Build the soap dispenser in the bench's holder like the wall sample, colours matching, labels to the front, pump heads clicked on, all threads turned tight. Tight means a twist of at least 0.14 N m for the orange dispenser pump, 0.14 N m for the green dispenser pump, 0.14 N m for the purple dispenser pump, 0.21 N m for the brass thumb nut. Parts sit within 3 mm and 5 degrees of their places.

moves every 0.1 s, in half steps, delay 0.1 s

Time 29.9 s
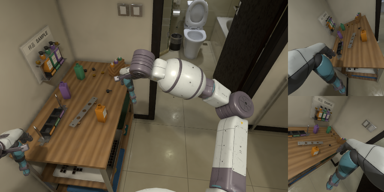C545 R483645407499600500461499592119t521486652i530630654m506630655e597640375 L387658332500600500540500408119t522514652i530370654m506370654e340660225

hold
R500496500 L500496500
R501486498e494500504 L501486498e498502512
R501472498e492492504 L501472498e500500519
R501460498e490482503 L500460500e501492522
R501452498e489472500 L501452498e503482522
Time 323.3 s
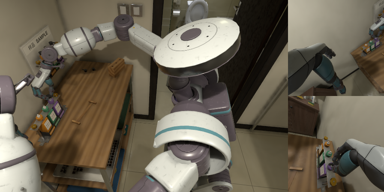C545 R356685440499600501435500424015t521538653i534574654m509574654e473610504 L398612319500600501598500480119t521514652i530370654m506370654e448637234

R500518500t502525491i497486495m499489495
Rt502522493i497487496m500490496
R499506502500502500500t502523492i497486495
Rt502526491i497485495m500488495
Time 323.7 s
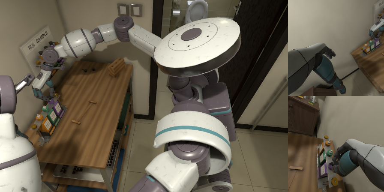C545 R356687440499600500435500424015t521538653i534574655m509574654e473612504 L398612319500600501598500480119t521514652i530370654m506370654e448637234

Rt503529489i497483494m499486494
Rt503531488i497482493
R500508500
R500512500
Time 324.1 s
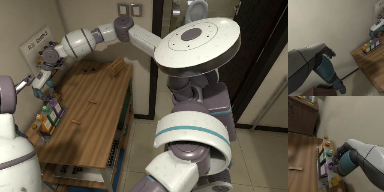C545 R356687440499600500434500425014t521539653i535573655m509574654e473612504 L398612319500600501598500480119t521514652i530370654m506370654e448637234

R500516500
R501520503
R499526502
R499530502
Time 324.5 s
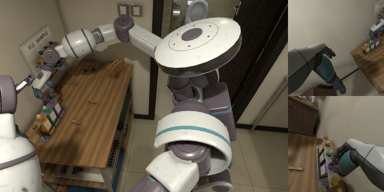C545 R356687440499600500434499425014t521539652i535573654m509574654e473612504 L399612319500600501598501480119t521514652i530370654m506370654e448637234

R499532502t504530489i496484494m499485493
R501534503
hold
hold
R499518502
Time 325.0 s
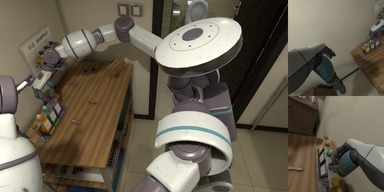C545 R356688440498600500434499425014t521539652i535573654m509574653e473613504 L399612319500600501598501480119t521514652i530370654m506370654e448637234

R499504502e502496501
R499498502e499488497
R499494502
hold
